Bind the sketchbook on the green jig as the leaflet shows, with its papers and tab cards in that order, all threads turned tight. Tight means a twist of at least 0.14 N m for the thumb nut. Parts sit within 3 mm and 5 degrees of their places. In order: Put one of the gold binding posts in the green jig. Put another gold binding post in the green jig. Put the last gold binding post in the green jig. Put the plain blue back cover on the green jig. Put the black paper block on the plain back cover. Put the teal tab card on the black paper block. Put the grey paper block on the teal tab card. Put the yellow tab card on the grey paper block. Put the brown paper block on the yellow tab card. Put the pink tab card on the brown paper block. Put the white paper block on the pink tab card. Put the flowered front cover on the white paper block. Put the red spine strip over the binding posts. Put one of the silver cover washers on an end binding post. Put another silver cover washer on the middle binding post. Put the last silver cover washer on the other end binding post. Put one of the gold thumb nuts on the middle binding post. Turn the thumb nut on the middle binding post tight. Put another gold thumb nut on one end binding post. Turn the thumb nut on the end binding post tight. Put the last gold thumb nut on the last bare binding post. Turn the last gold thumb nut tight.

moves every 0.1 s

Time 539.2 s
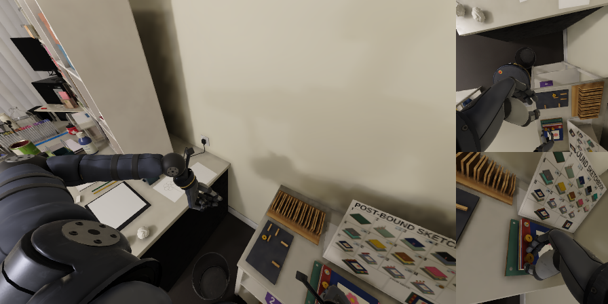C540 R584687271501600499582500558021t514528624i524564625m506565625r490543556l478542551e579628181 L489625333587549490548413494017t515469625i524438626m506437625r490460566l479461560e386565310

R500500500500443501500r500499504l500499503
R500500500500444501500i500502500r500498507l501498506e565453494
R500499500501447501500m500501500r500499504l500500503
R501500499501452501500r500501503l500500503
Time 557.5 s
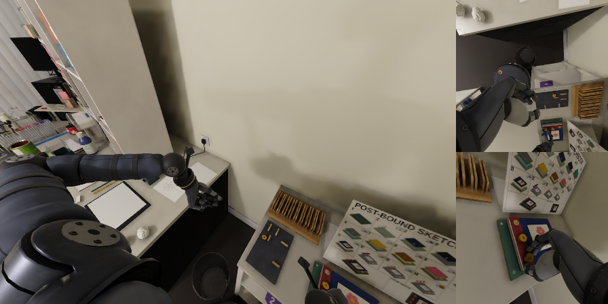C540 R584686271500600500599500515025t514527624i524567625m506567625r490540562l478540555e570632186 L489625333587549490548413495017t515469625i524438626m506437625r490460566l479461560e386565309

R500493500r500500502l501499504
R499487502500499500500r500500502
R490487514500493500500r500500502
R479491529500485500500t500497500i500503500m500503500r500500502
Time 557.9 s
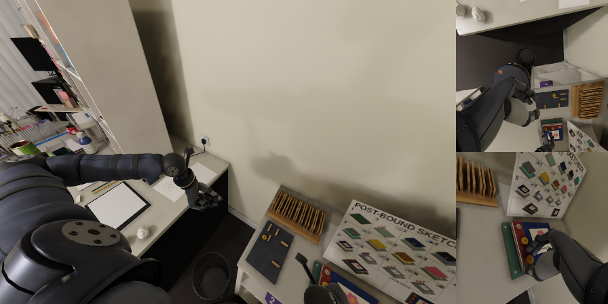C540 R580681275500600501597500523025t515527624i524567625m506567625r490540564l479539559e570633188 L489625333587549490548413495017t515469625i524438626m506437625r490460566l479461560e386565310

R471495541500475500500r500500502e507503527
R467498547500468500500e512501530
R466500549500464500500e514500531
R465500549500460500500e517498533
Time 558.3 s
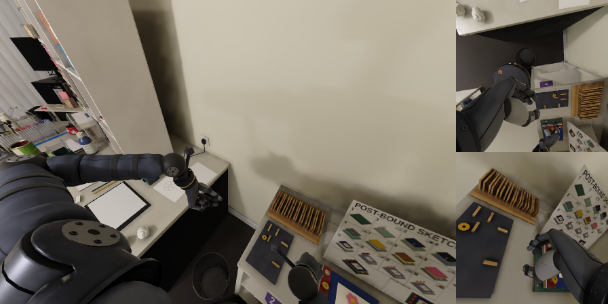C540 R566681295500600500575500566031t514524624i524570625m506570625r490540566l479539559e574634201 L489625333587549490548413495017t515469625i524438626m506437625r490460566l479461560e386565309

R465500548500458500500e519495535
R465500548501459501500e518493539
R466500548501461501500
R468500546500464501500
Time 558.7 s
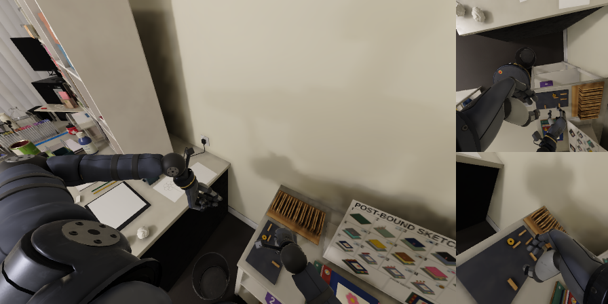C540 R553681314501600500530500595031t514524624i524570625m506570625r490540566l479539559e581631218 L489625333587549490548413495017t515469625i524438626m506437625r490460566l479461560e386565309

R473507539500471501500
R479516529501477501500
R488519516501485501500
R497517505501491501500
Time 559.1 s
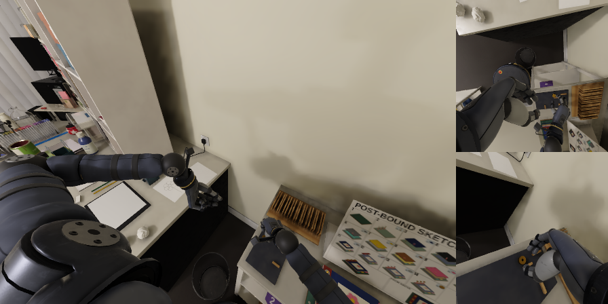C540 R544687327500600500494500600031t514524624i524570625m506570625r490540566l479539559e582628232 L489625333587549490548413495017t515469625i524438626m506437625r490460566l479461560e386565309

R500511500
R501504499
hold
hold
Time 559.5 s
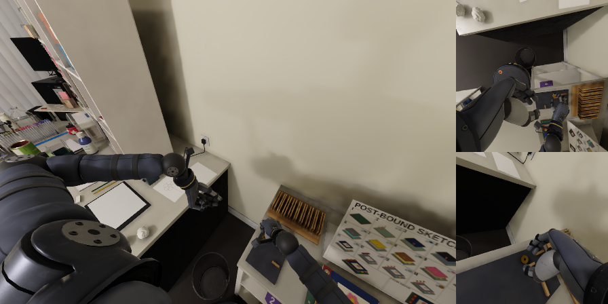C540 R543689327500600500492500600031t514524624i524570625m506570625r490540566l479539559e582627232 L489625333587549490548413495017t515469625i524438626m506437625r490460566l479461560e386565309

R500507500
R499514500499500500500
R499515500
R500512500
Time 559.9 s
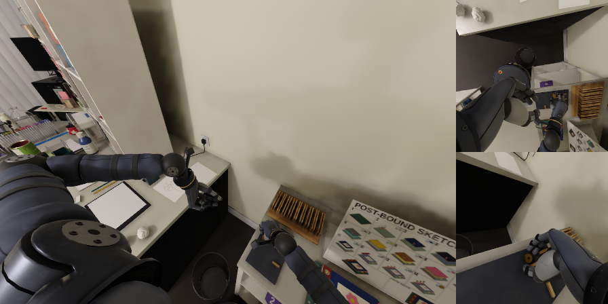C540 R543694327500600499492501600031t514524624i524570625m506570625r490540566l479539559e580628233 L489625333587549490548413495017t515469625i524438626m506437625r490460566l479461560e386565309

R500508500
hold
R500500500
Rt501504500i500496500m500496500
Rt501511500i500488500m500488500
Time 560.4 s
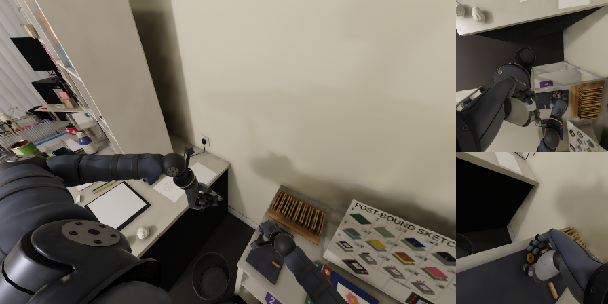C540 R543696327500600499492501600027t515526624i524568626m506568625r490540566l479539559e580628233 L489625333587549490548413495017t515469625i524438626m506437625r490460566l479461560e386565309

Rt500511500
Rt500503499i500497499m500498499
Rt500506498i499499499m500498498r500500498l500501498
Rt501512496i499498498m500496497r500500497l501500497
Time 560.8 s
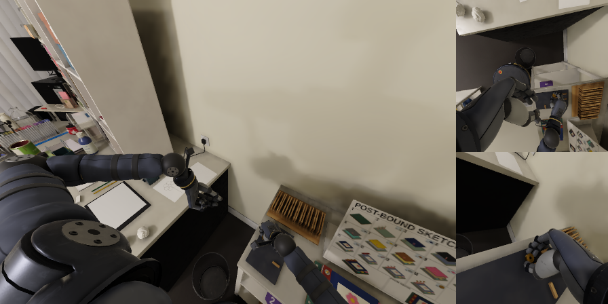C540 R543696327500600499492501600015t515532624i523562625m506563625r490540565l479539558e580628233 L489625333587549490548413495017t515469625i524438626m506437625r490460566l479461560e386565309

Rt501511497l501500497
Ri499495499m500494498r500500497l501501497
Rt500505499i500497499m500495498r500500497l501501498
Rl500500498
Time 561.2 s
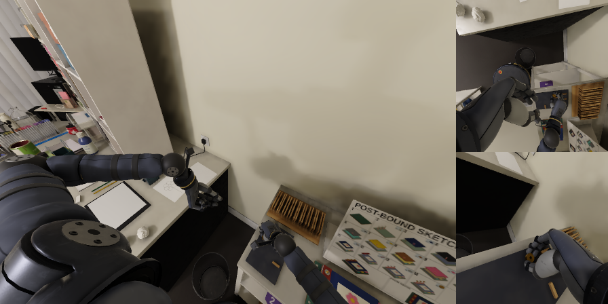C540 R543696327500600499492501600014t516532624i523561625m506563625r490540561l479540555e580628233 L489625333587549490548413495017t515469625i524438626m506437625r490460566l479461560e386565309

Rr500500497l500500498
Rm500496499l500500498
hold
Rt500507498r500501498l500501498
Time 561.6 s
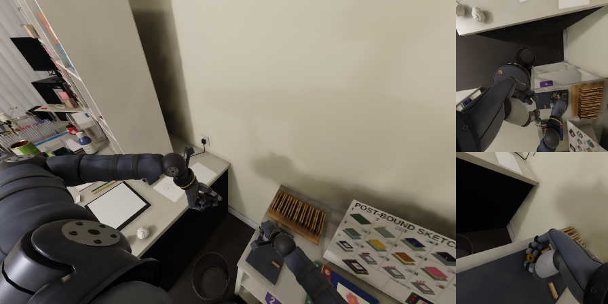C540 R543696327500600499492501600014t516532624i524561624m507562625r490540559l479540553e580628233 L489625333587549490548413495017t515469625i524438626m506437625r490460566l479461560e386565309

hold
hold
Rt500504499i500499500m500498499
Rt500499500i500499500m500499500r500499501l500499501
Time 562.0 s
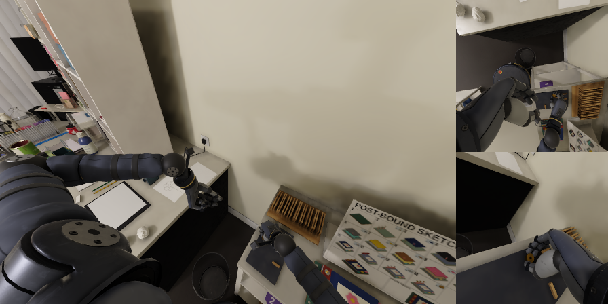C540 R543696327500600499492501600015t516532624i524561625m507563625r490541557l478541551e580628233 L489625333587549490548413495017t515469625i524438626m506437625r490460566l479461560e386565309

Rt500498500i500501500m500501500
Rt500498500i500502500m500502500
Rt500499500
Ri500501500
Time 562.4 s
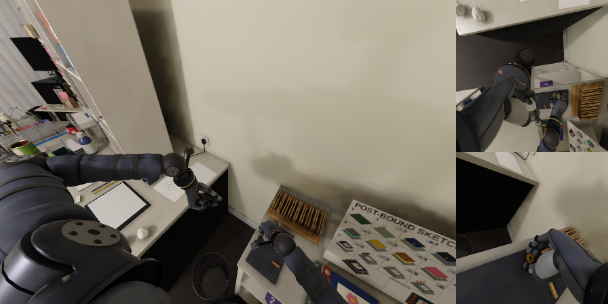C540 R543696327500600499492501600019t515530624i524563625m507565625r490540558l478540552e580628233 L489625333587549490548413495017t515469625i524438626m506437625r490460566l479461560e386565309

Rt500499500i500501500m500501500r500500502l501500502
R500501500i500501500m500501500
Rt500504501i500497501m500495500r500500507l501499507
Rt500504500
Ri500496500
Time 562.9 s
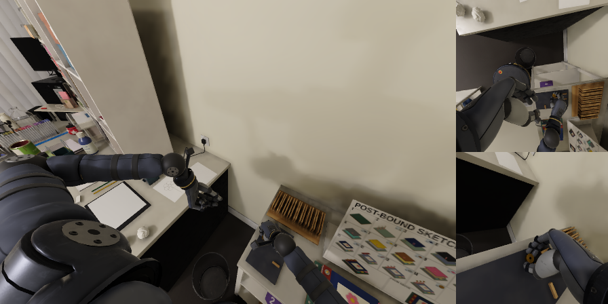C540 R543696327500600499492501600017t515530625i524561626m507562626r491540564l479539558e580628233 L489625333587549490548413495017t515469625i524438626m506437625r490460566l479461560e386565310

Ri500499499m500499499
Rt500508498i499498499m499497498r500501499l500501499
Rt501513497i499496499m499495498r500500497l500500497
Rt501514496i499495499m499494498
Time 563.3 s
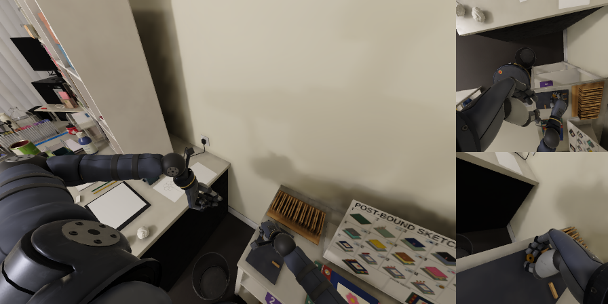C540 R543696327500600499492501600015t515531624i523560625m506562625r490540564l479539558e580628233 L489625333587549490548413495017t515469625i524438626m506437625r490460566l479461560e386565309

Ri499495498r500500497l501500497
Ri499494498m500492497r500500497
Rl501501498
Rr500500497l500500498
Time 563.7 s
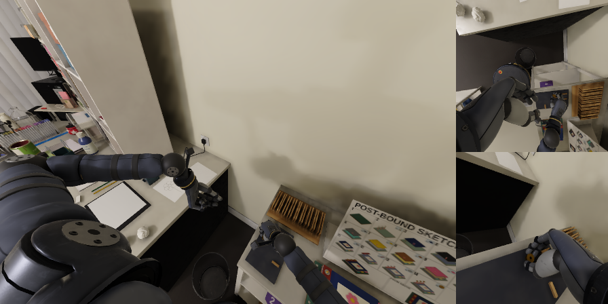C540 R543696327500600499492501600013t516532624i523560625m506562625r491540561l479539555e580628233 L489625333587549490548413495017t515469625i524438626m506437625r490460566l479461560e386565309

R500497500
R500489500500499500500t500512496m500493497r499500497l500500498
R501479500500494500500t499509498i500496499m500495498r499501498l500501498
R501472499500487500500e526486505
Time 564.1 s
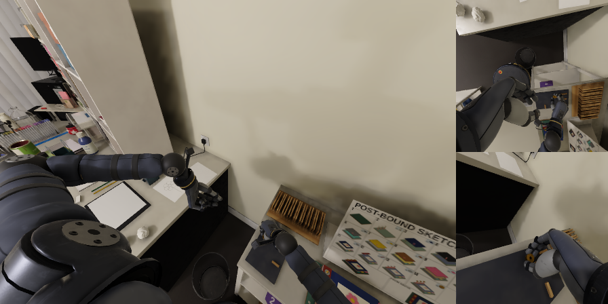C540 R543691327500600499488501599013t515532624i524560625m506562625r490540558l479540553e582627233 L489625333587549490548413495017t515469625i524438626m506437625r490460566l479461560e386565309

R507473495500479500500i499496499m500494498r500501499l500501499
R516478490500473501500t500510497i499497499r500501499l500501499
R523485486500469501500t501512497i499496499r500501499
R527493484499467501500t501513496m499493497r500501499l500501499
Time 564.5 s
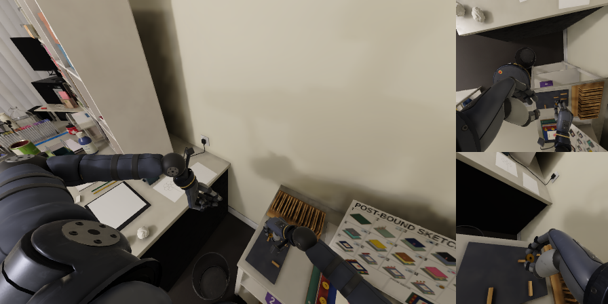C540 R549682323500600500452500588014t515532625i524559625m507562626r490541557l478541552e600616235 L489625333587549490548413495017t515469625i524438626m506437625r490460566l479461560e386565309

R528498483499466500500m499492497r500502499
R528500484500465500500i499495498
R526500485500465501500
R526500485500463501500
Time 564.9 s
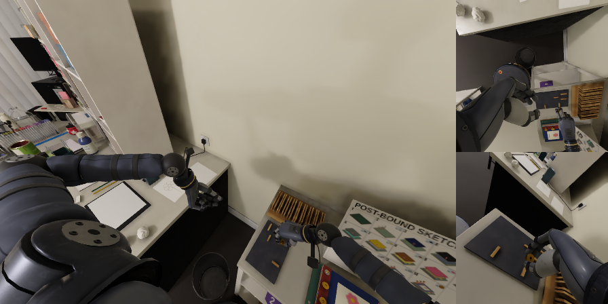C540 R560681317501600500418501557013t515533624i524559625m506562626r490543556l478542551e609606237 L489625333587549490548413495017t515469625i524438626m506437625r490460566l479461560e386565309

R528500483500459501500
R530499482499456501500
R530500481499456500500
R531500481500456500500
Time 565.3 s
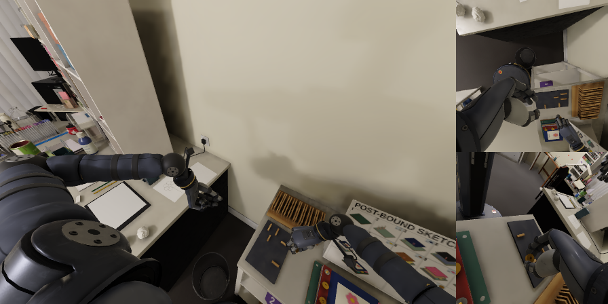C540 R574681308500600500400500491013t515532624i524559625m506562626r490543556l478542551e608603243 L489625333587549490549413495017t515469625i524438626m506437625r490460566l479461560e386565309

R532500480499455500500
R533500479499457500500
R534500479499460499500
R533500479499465499500e503489507
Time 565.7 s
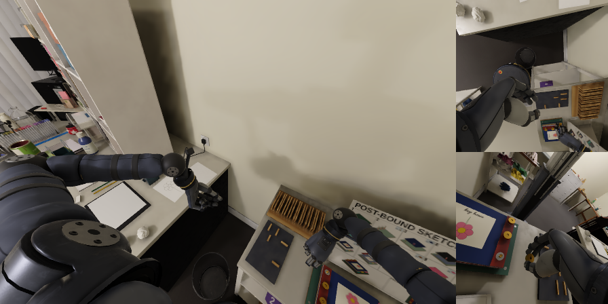C540 R588681299499600500426500433013t515532624i524559625m506562626r490543556l478542551e607599249 L489625333587549490548413495017t515469625i524438626m506437625r490460566l479461560e386565309

R530500481499471499500
R525501486500479499500t500511497i499496499m500493497
R515503491500486500500t500509497i499497499
R508503495499492500500m500494497
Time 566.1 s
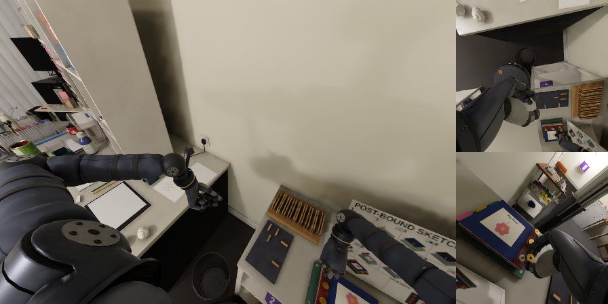C540 R598682293499600500452500412013t515532624i524560625m506562626r490543556l478542551e609597249 L489625333587549490548413495017t515469625i524438626m506437625r490460566l479461560e386565309

hold
R500500500500500499500
hold
hold
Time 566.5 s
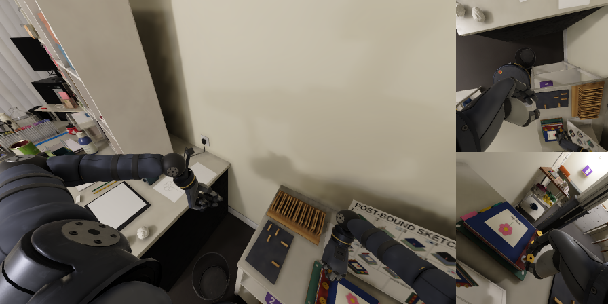C540 R599682293500600499454499411014t515532624i523560625m506562625r490543556l478542551e609597249 L489625333587549490548413495017t515469625i524438626m506437625r490460566l479461560e386565309

R501503498
R501506497
R500507498
R500506499
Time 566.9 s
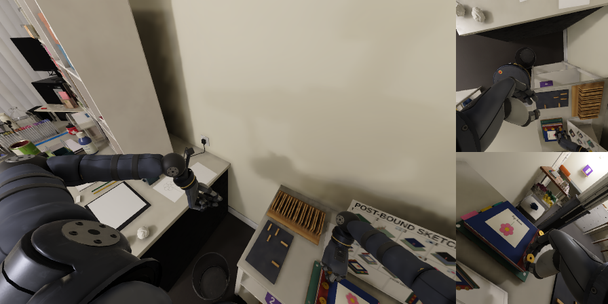C540 R599684292500600499454500411014t515532624i523560625m506562625r490543556l478542551e608598249 L489625333587549490548413495017t515469625i524438626m506437625r490460566l479461560e386565309

R500505499
R500504499500501500500
R500502500500508500500
R500501500501518500500
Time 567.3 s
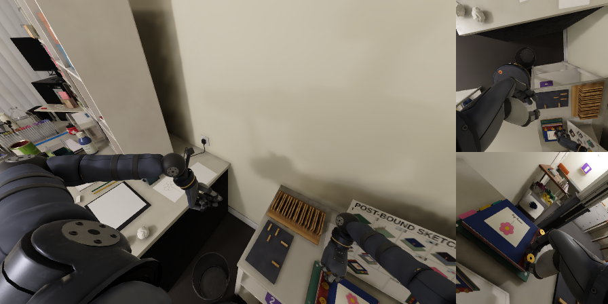C540 R599686292500600499450499413014t515532624i523559625m506562625r490543556l478542551e608599249 L489625333587549490548413495017t515469625i524438626m506437625r490460566l479461560e386565309

R500501499501532500500t501511497m500493498
R499501499500545500500t501513496i500496499m500493497e514503474
R499501499500552501500m500492497
R499501500500555501500
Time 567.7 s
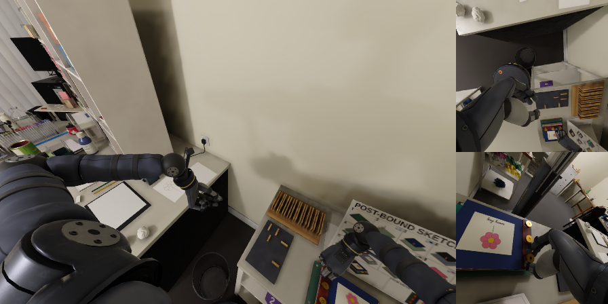C540 R599686292500600500409500458013t515532624i524559625m507562625r490543556l478542551e613600239 L489625333587549490548413495017t515469625i524438626m506437625r490460566l479461560e386565309

R499501500500556500500e518502451
R499501500501556500500
R499501500501555500500
R500501500501553501500
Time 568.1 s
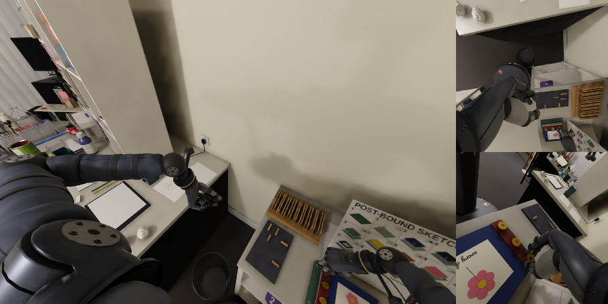C540 R599686292501600500408501538013t514532624i524559625m507561625r490543556l478542551e620600218 L489625333587549490548413495017t515469625i524438626m506437625r490460566l479461560e386565310

R500501500501547501500e508491467
R500501501500540500500
R500501501500534500500
R499501500501531501500e498503482
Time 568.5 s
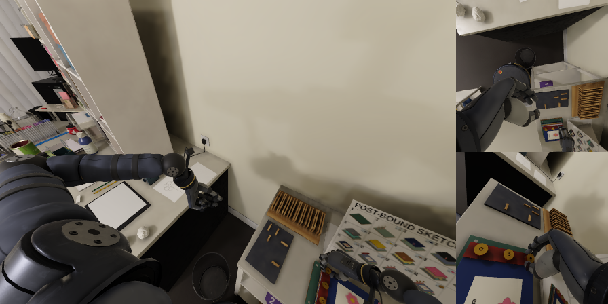C540 R599686292500600499447501585013t514532624i524559625m507562625r490543556l478542551e623596207 L489625333587549490548413495017t515469625i524438626m506437625r490460566l479461560e386565310

R499501500501529501500e490515478
R499501500500529500500
R499501501500530500500t503514496m499492497
R499501501501530500500
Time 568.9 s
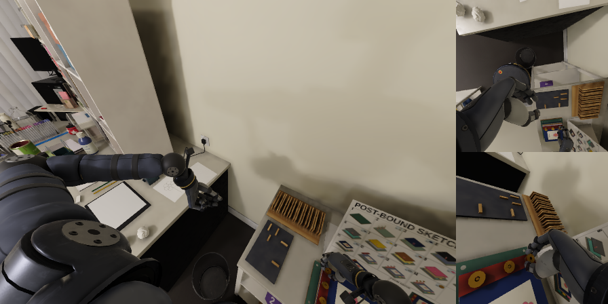C540 R598686293499600500488500599013t514532624i524558625m507562625r490543556l478542551e617604198 L489625333587549490548413495017t515469625i524438626m506437625r490460566l479461560e386565310

R500501501501531500500
R500501501500534500500
R500501501500539499500
R501501501500545499500
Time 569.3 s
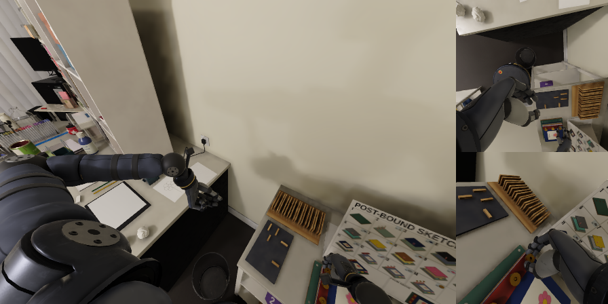C540 R598686293500600500538500593013t515532624i524559625m507561625r490543556l478542551e603617193 L489625333587549490548413495017t515469625i524438626m506437625r490460566l479461560e386565310

R501501501500550500500
R501501501500554500500
R502501500500556499500e445528535
R502501500499556499500
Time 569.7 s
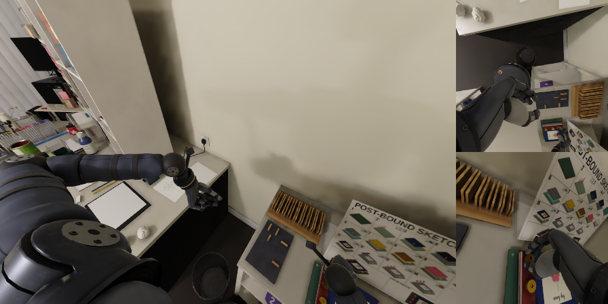C540 R599686293500600501592500539013t515532624i524559625m507561625r490543556l478542551e580632201 L489625333587549490548413494017t515469625i524438626m506437625r490460566l479461560e386565310

R501501500499555500500e466511548
R501501500499551500500e478503548
R502501500499539499500
R501501500500527499500
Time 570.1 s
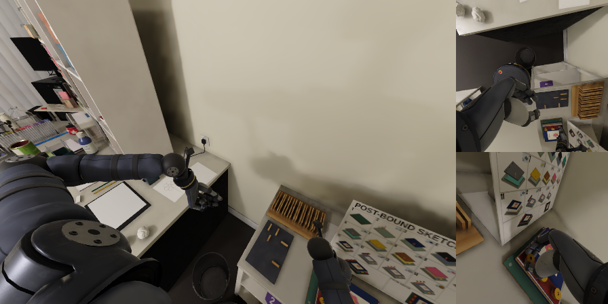C540 R599686293500600500595500469013t515532624i524559625m507561625r490543556l478542551e568635219 L489625333587549490548413495017t515469625i524438626m506437625r490460566l479461560e386565309

R500501499500514500500
R500501500500505500500
R501501500
hold
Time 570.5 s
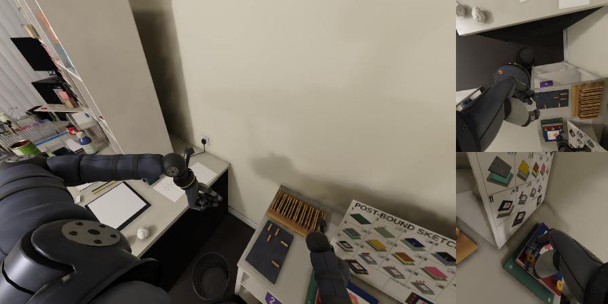C540 R599686293501600501590500457013t516532624i524559625m507561625r490543556l478542551e565635223 L489625333587549490548413495017t515469625i524438626m506437625r490460566l479461560e386565310

hold
R500501500500499500500t501511497i499497499m499494497
R500501500500496500500t500504499i500499500m500498499
R500501500500489500500t500499500i500501500m500501500
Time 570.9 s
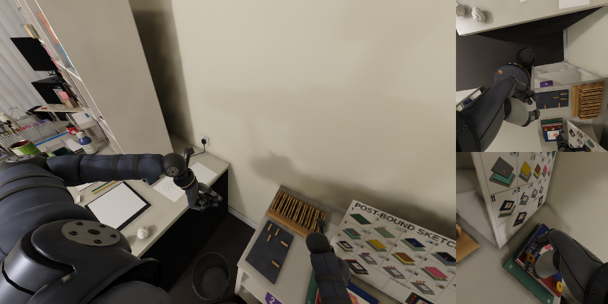C540 R599686293501600501591500460013t516532624i524559625m506562625r490543556l478542551e566635222 L489625333587549490548413495017t515469625i524438626m506437625r490460566l479461560e386565309

R500501499500482500500t500498500i500502500m500502500
R501500500500469500500t500497500i500503500m500503500e522499470
R500500500500456500500t500497500i500503500m500503500
R500500499500449500500
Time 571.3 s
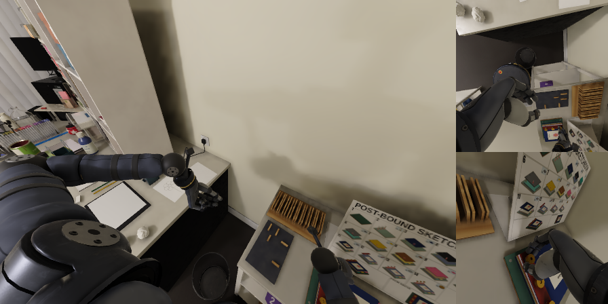C540 R599686293500600500599500514021t516528624i524563625m506565625r490543556l478542551e574634210 L489625333587549490548413495017t515469625i524438626m506437625r490460566l479461560e386565309

R499499498500446500500e547481456
R499499499500445500500i500502500r500500501l500500501
R500499499500445501500i500503500r500498504l500498504
R500499500500446501500r500499503l500499503e554460482
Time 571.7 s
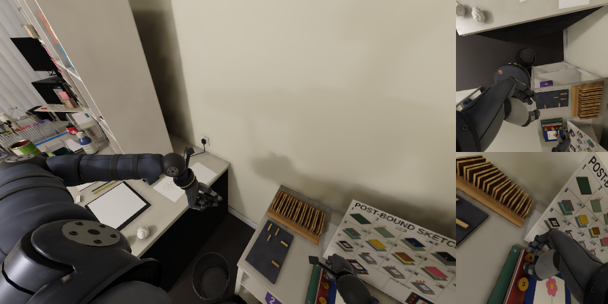C540 R599686292500600499557500582023t516528624i524565625m506566625r490542558l478541553e595624195 L489625333587549490548413495017t515469625i524438626m506437625r490460566l479461560e386565310

R500499500501449501500m500501500r500498506l501498505
R501499500501455501500l501500503
R501499500501460501500r500500504l500500503
R501499500500465501500r500500502l500500502
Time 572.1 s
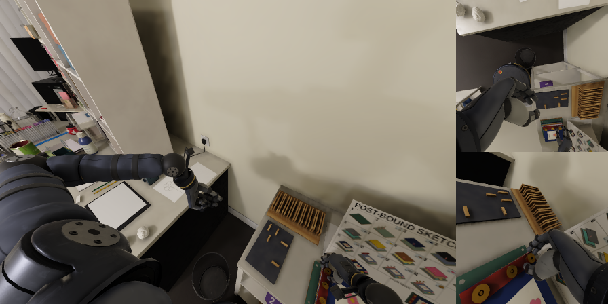C540 R598686292500600500495500600024t516527624i524566625m506567625r490541563l478540557e614607196 L489625333587549490548413495017t515469625i524438626m506437625r490460566l479461560e386565309

R502499500500469500500r500500502
R502499500501471500500t499500500
R503499500500473500500r500500502l501500501
R503499501500474500500
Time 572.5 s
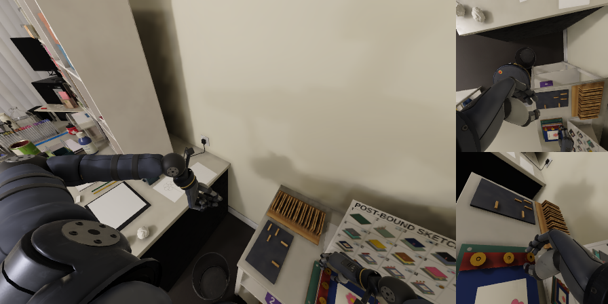C540 R599686292501600500458501591024t515527624i524566625m506567625r490541565l478540558e623596205 L489625333587549490548413495017t515469625i524438626m506437625r490460566l479461560e386565309

R500499501500471501500
R499499501500467501500l500499501
R499499501500459500500
R499500501500451500500
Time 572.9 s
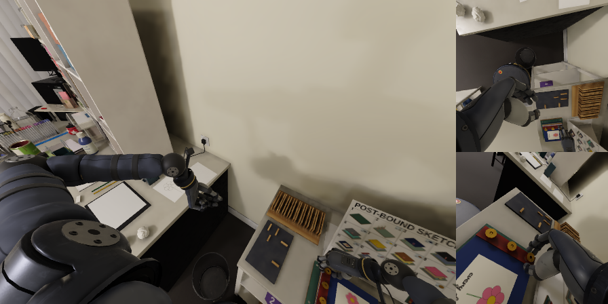C540 R599686292501600500414501551024t515527624i524566625m506567625r490541566l479539560e622598213 L489625333587549490548413495017t515469625i524438626m506437625r490460566l479461560e386565310

R500500501500447500500
R500499501500445500500
R500499500500445500500e485499552
R500500500499445499500
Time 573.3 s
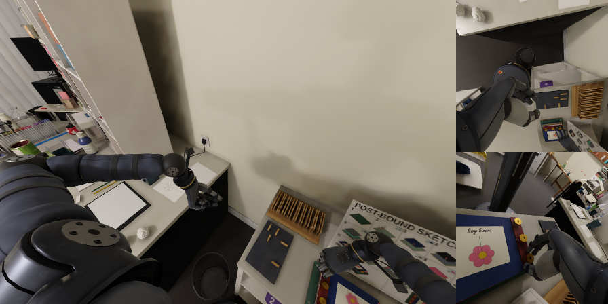C540 R599686292499600501404500472024t515527624i524566625m506567625r490541566l479539560e616600233 L489626333587549490549413495017t515469625i524438626m506437625r490460566l479461560e386565309

R501500500499445499500
R500500500500445499500
R500500501500447499500e485494530
R501500500500452498500t500505500i500496500m500495500
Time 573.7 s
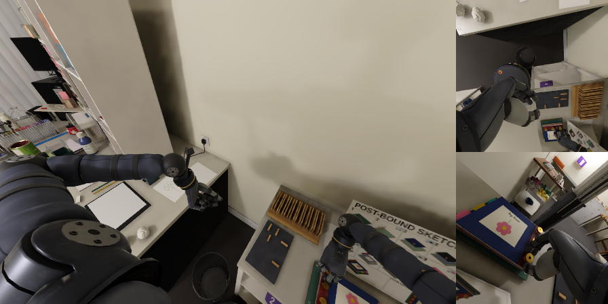C540 R599686292499600501454500411024t515527624i524566625m506567625r490541566l479539560e609598249 L489625333587549490548413495017t515469625i524438626m506437625r490460566l479461560e386565309

R501500500500464498500
R501500500499477499500i500495500
R500500500499489500500t501500500i499500500m500499500
R500501500500497500500t501507498i499498499m500497498r500500499l500501499
